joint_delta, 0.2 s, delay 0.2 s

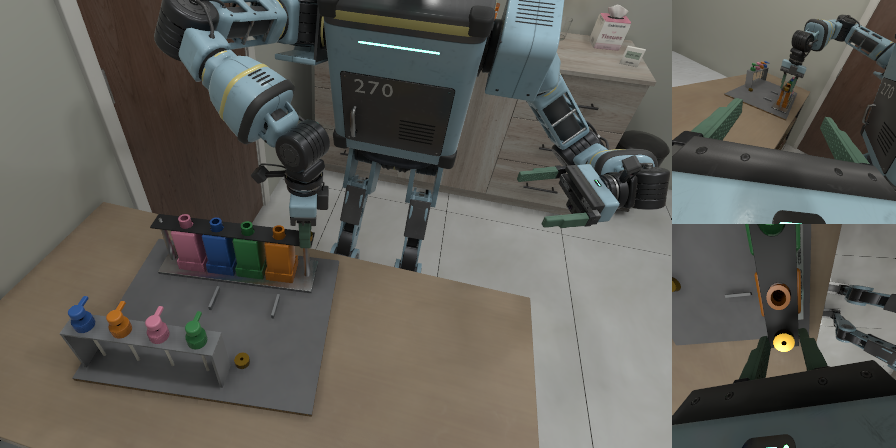R joints 124 22 -120 101 -79 65 145, 461 -91 946, 0 0 -100, -95 -30 0, 40. L joints -4 36 36 122 -54 77 -59, 331 324 1052, 38 -92 -7, -92 -39 8, 110. Torso joints 468. Base. Camera 1041 139 1560, -70 -20 -69, -30 95 3

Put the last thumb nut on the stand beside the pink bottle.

R511504508503511512498506 B500500500
